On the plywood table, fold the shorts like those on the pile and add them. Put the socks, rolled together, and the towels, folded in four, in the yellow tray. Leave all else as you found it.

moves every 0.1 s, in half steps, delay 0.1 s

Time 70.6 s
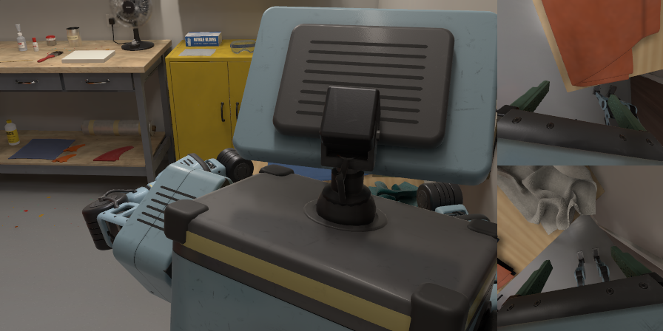C527 R591697481500600500582500443110e599669408 L485695523499600500582501443110e423649479

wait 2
B499502499
B499505498
B498507498
B497509497
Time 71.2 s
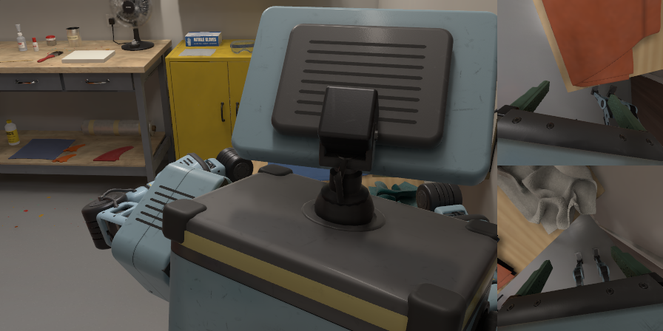C527 R590697481500600500582500443110e598669409 L484695524499600501582501442110e422649480

B497512496
B496514495
B496516495
B495518494
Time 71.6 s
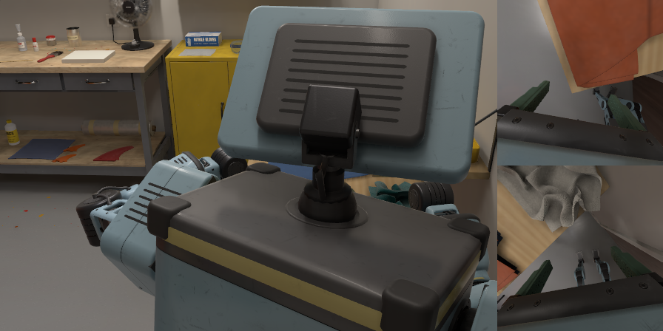C527 R585697482500600500581500442110e592669410 L481695526499600501581501441110e417649483

B494520493
B494522492
B494524492
B493526491
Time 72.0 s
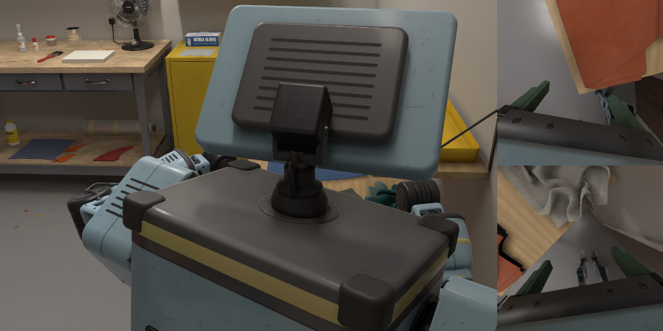C527 R579697484500600500580500440110e584669411 L475695530499600501579501439110e411649489

B492528490
B492529490
B492530490
B491532489
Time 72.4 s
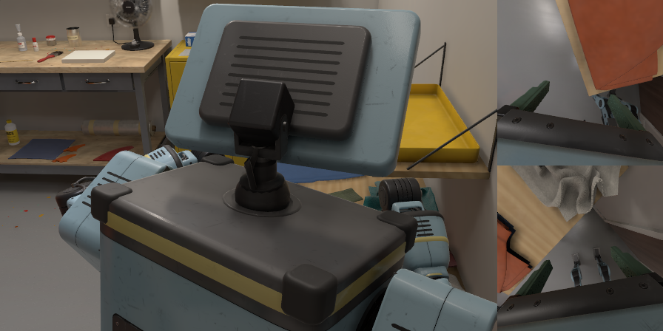C527 R569697486500600500578500437110e573669414 L467695536500600501578501437110e402649497

B491534488
B490535488
B490536488
B490537487
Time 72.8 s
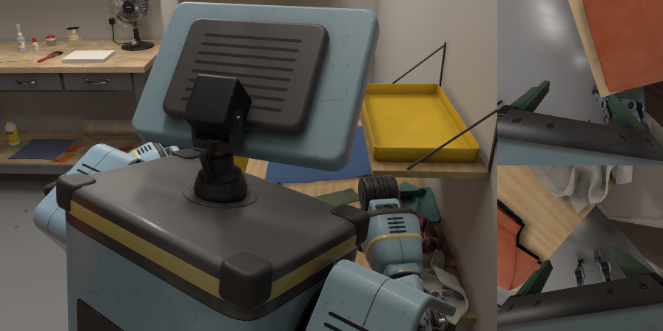C527 R559697490500600500576500435110e559669417 L458695543499600501575501434110e392649506

B490538487
B490539487
B489539487
B489540486
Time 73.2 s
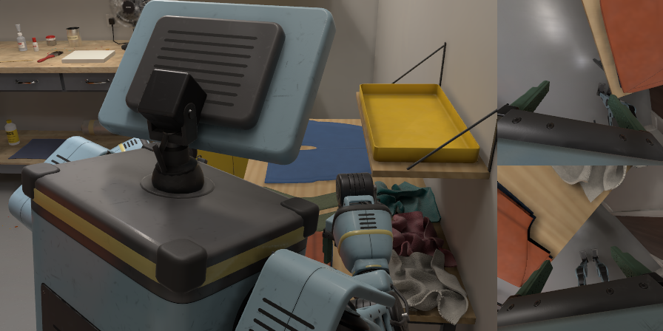C527 R547697495500600500573500432110e544669422 L449695552500600501573501431110e380649518

B489540486
B489541486
B489541486
B489540486
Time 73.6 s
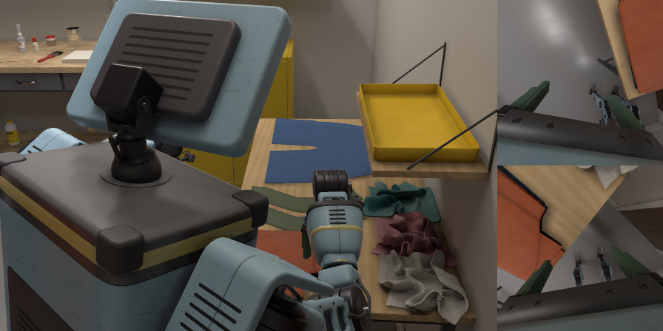C527 R535697500500600500570500429110e529669427 L439695561500600501570501428110e369649530

B489540486
B489540486
B490540486
B490540487
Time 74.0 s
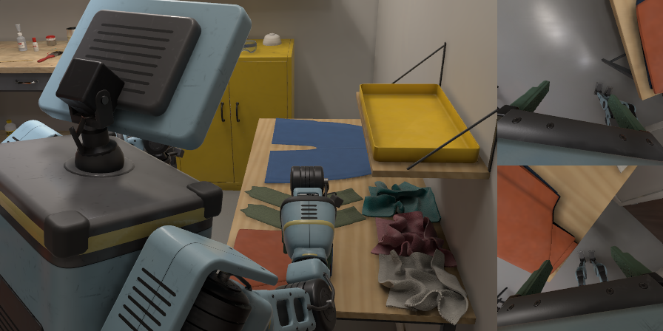C527 R523697505500600500567500426110e514669433 L430695571500600501566501425110e359649542

B490539487
B489538487
B490537487
B490535488
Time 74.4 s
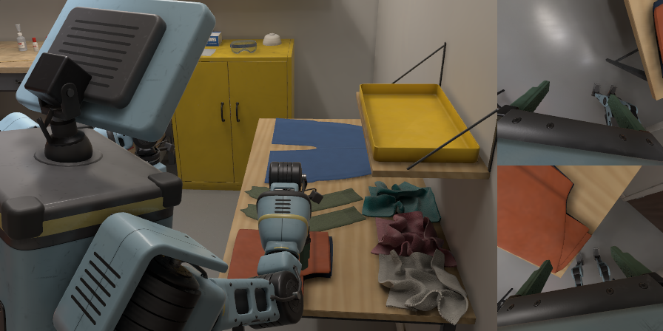C527 R512697511500600500564500423110e500669439 L421695580500600501563501423110e350649555

B491534488
B491534488
B491532489
B491531490
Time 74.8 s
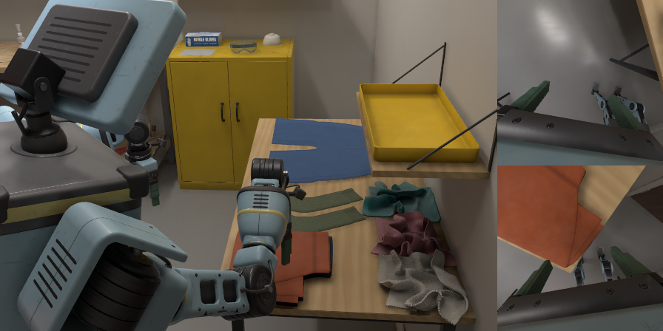C527 R502697517500600500561500421110e488669445 L414695589500600501561501421110e342649566

B492529490
B493527491
B493525491
B493524492
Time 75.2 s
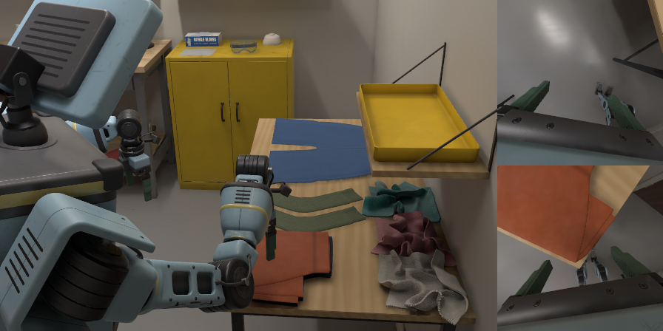C527 R495697522500600500559500419110e479669450 L409695596500600501558501419110e336649575

B494522492
B495520493
B495517494
B496515495
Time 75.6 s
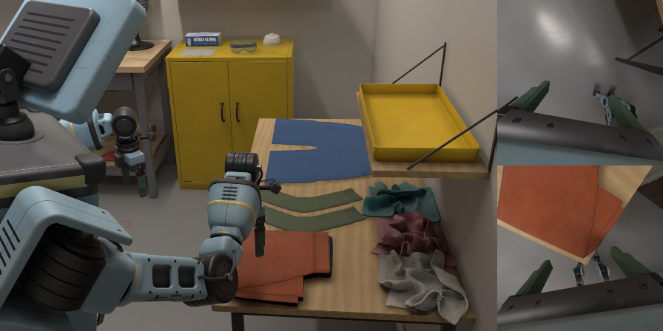C527 R489697525500600500557500418110e472669454 L405695602500600501557501418110e331649582

B496513496
B497511496
B498509497
B498507498
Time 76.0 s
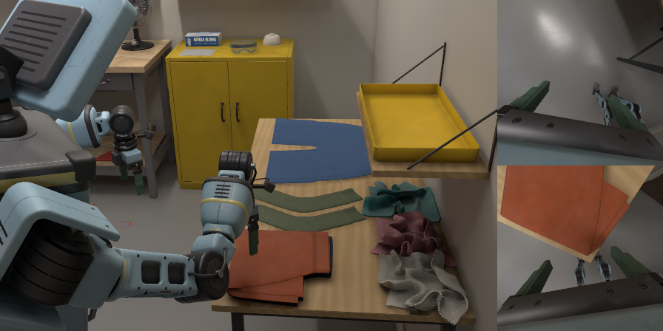C527 R486697527500600500556500417110e468669457 L403695605500600501556501417110e329649586

hold
B499502499
hold
B501502499
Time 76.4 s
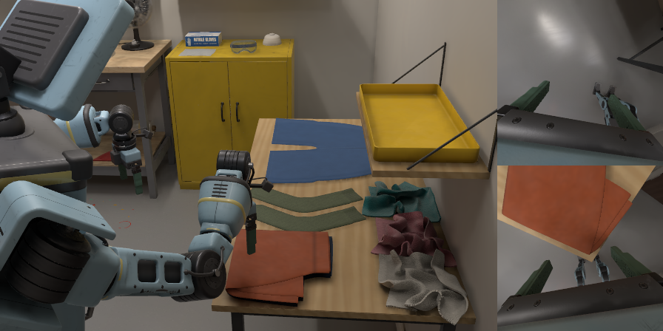C527 R485697528500600500556500417110e467669457 L402695605500600501555501417110e328649587

B501503499
B501504498
B501506497
B502507497
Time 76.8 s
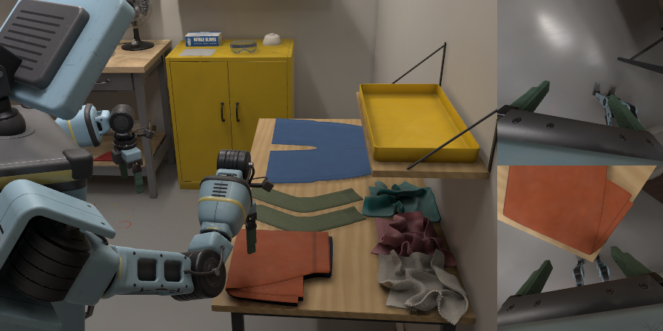C527 R485697529500600500555500417110e466669459 L402695607500600501555501416110e328649589

B502508496
B502509495
B503511495
B503513495
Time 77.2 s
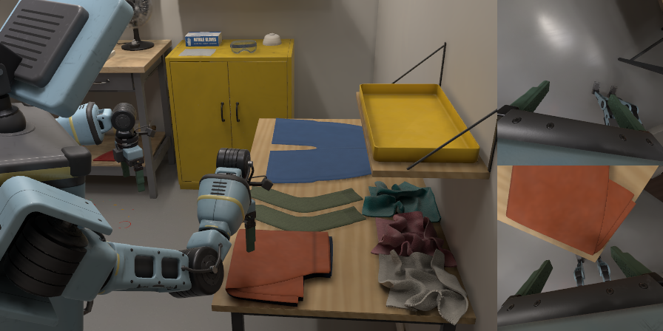C527 R485697531500600500554500416110e465669461 L403695610500600501554501416110e329649594

B503514494
B503515493
B504516492
B505517492
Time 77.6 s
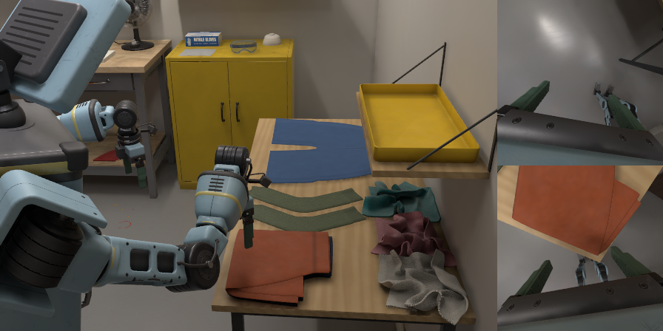C527 R484697535500600500553500415110e463669466 L404695616500600501552501415110e329649601

B505518492
B505519491
B505520490
B505522490
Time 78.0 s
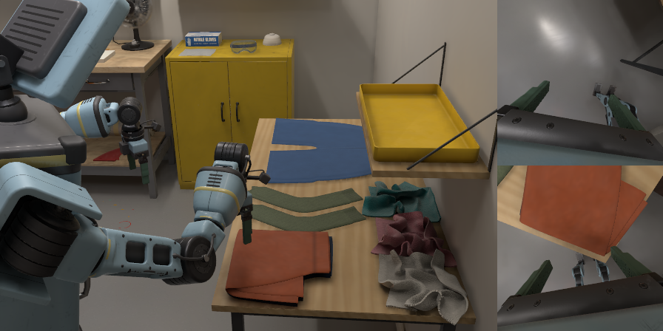C527 R483697541500600500550500414110e460669472 L406695624500600501550501413110e330649610

B505523490
B506524489
B506525488
B506526488
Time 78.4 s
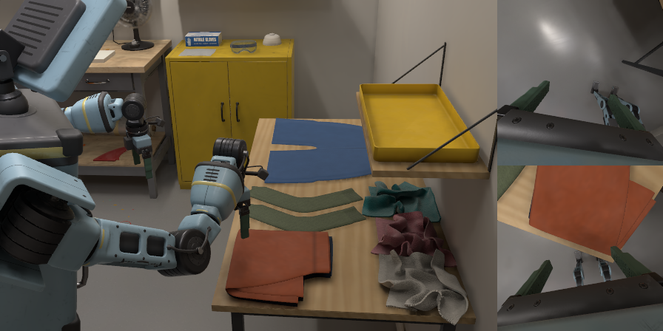C527 R482697547500600500547500412110e457669479 L407695633500600501547501412110e332649622

B507527487
B507528487
B507530487
B508530486
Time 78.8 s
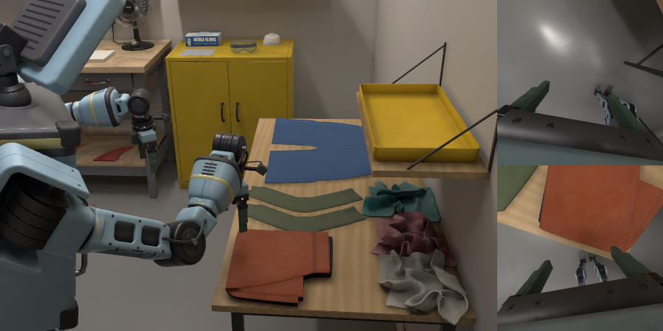C527 R482697555500600500544500410110e453669488 L410695644500600501543501410110e334649636

B508531485
B508532485
B508533485
B509534485
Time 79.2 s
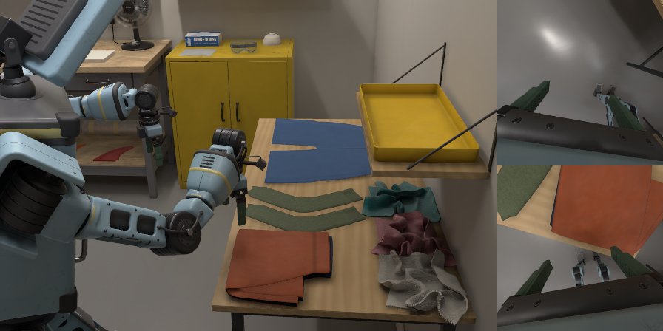C527 R481697564500600500540500408110e450669498 L414695656500600501539501408110e338649651

B509534484
B509535483
B509536483
B509536483
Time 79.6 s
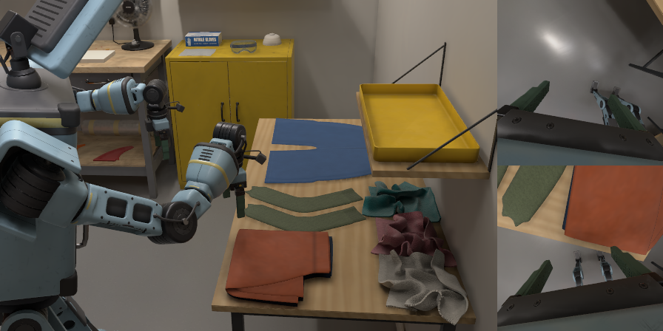C527 R481697574500600500535500406110e447669510 L419695669500600501535501406110e342649668

B509537483
B509538483
B510538483
B510538482
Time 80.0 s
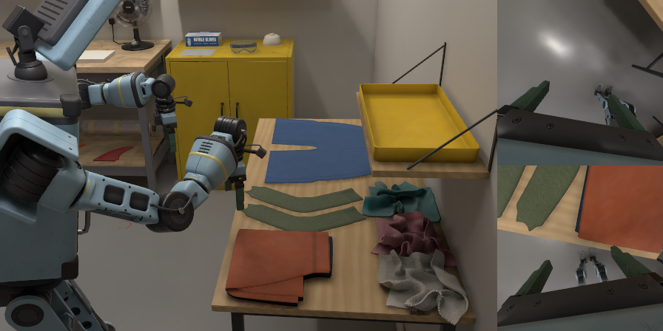C527 R482697585500600500530500405110e444669522 L424695683500600501530501405110e348649686

B510539481
B510540481
B510540482
B510540482
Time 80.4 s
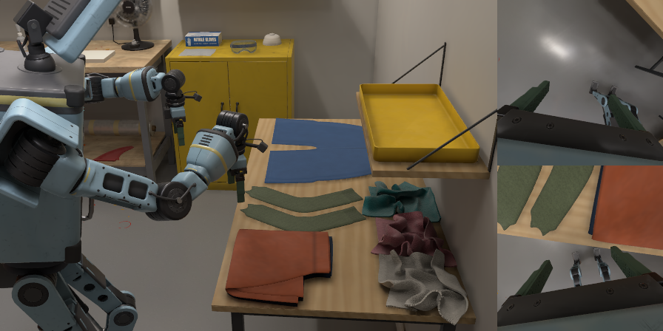C527 R483697596500600500525500403110e442669535 L431695697500600501524501403110e355649704

B510541481
B510541481
B511541481
B511541481
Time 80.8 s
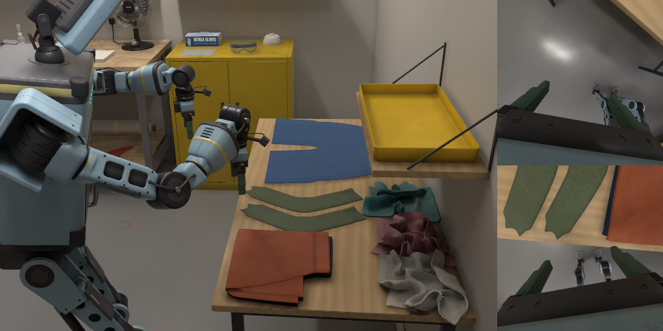C527 R485697607500600500519500402110e441669549 L439695711500600501519501402110e363649723

B511541481
B510541481
B510542481
B510542481
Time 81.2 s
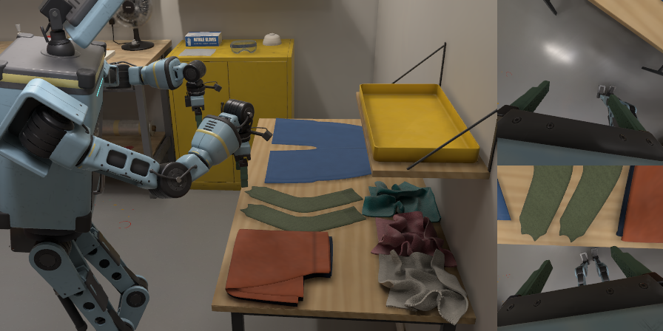C527 R488697618500600500514500401110e440669563 L447695725500600501513501401110e373649741

B511541480
B511541480
B511541481
B510541481
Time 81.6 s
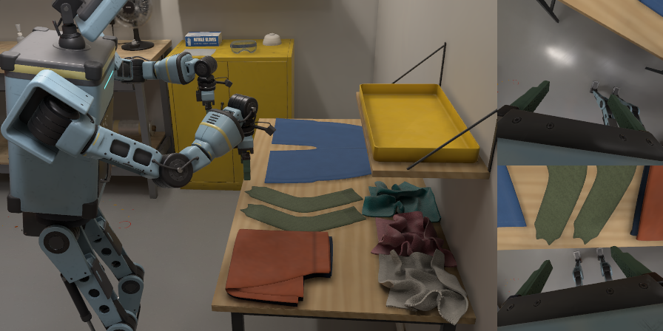C527 R491697629500600500508500400110e440669577 L457695738500600501507501400110e384649759

B510541481
B510541481
B510540482
B510539482
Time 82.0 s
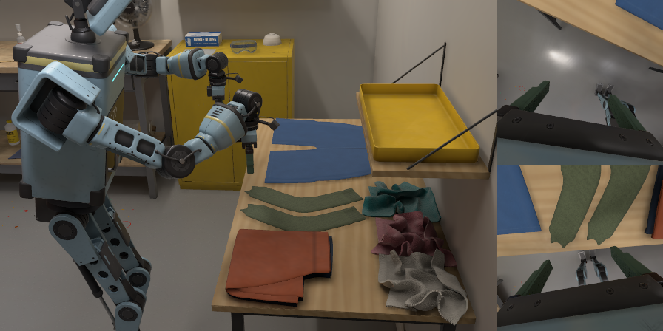C527 R495697640500600500502500400110e441669591 L467695751500600501501501400110e395649775

B510539482
B510539482
B510539482
B510538482
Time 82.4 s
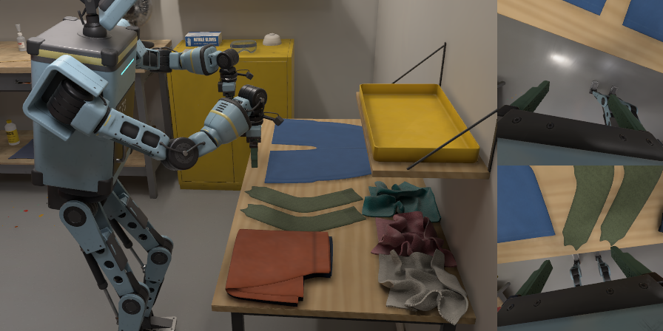C527 R499697651500600500497500400110e443669604 L477695762500600501496501400110e407649791

B510538482
B509537483
B509537483
B509536483
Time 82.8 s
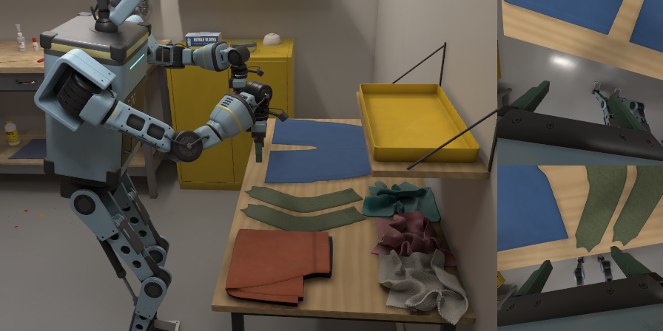C527 R504697660500600500491500400110e445669617 L488695773500600501491501400110e419649805

B509535484
B509534484
B508533485
B508533485
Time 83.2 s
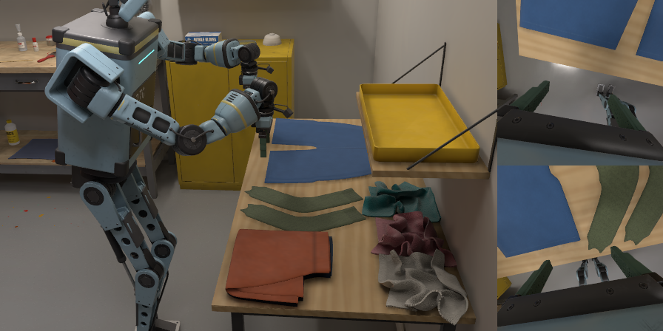C527 R508697669500600500486500401110e448669628 L498695782500600501486501401110e431649817

B508532485
B508531485
B508530486
B507529487
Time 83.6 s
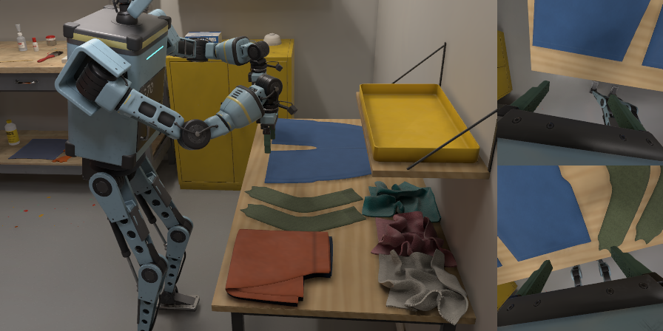C527 R513697676500600500482500402110e451669639 L508695790500600501481501402110e442649828

B507528487
B507528487
B507527488
B506525488
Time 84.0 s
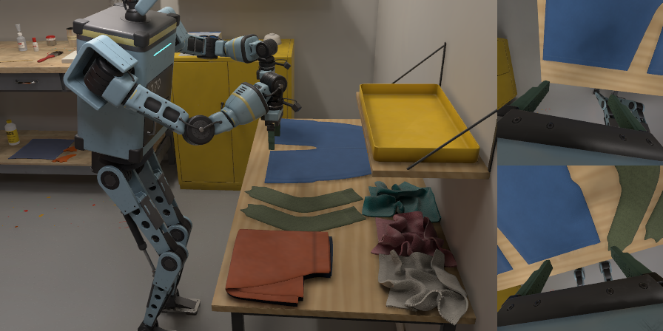C527 R517697683500600500478500402110e454669648 L517695796500600501478501403110e452649837

B506524489
B505523489
B505522490
B505521490
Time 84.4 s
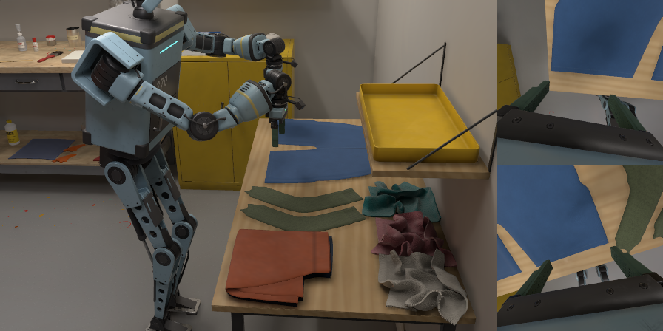C527 R521697688500600500475500403110e456669655 L524695802500600501475501403110e461649845

B505520491
B505518492
B504517492
B504516492
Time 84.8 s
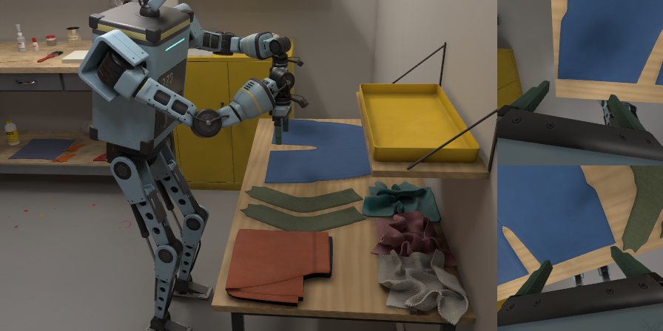C527 R524697692500600500473500404110e459669661 L530695806500600501472501404110e469649850

B504515493
B503513494
B503512495
B503511495
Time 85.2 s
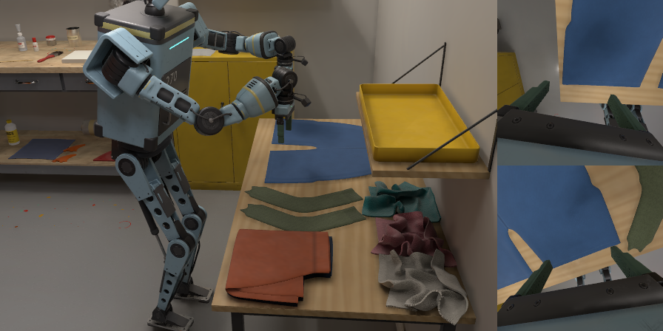C527 R527697695500600500471500404110e460669665 L535695808500600501470501405110e474649854

B502510495
B502509496
B502507497
B501506497
